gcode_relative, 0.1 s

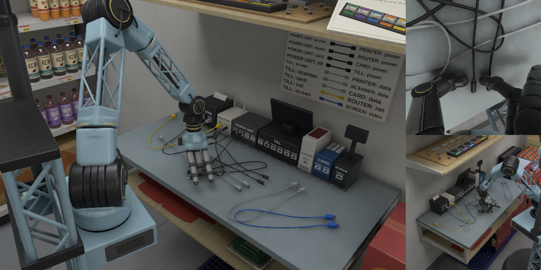R 499 209 7, -5 -19 -98, -27 -94 19, 20, tips 0 -22 157, 30 122 159, 0 22 160, -30 125 157. Base. Camera -126 -818 851, 47 73 -49, 85 -53 2

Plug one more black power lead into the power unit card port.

G91 G1 X0.0 Y0.0 Z0.0 A0.0 B0.0 C0.0 S20.0
M100 (thumb) 0.0 2.9 0.0
M100 (middle) 0.0 -1.9 -0.1
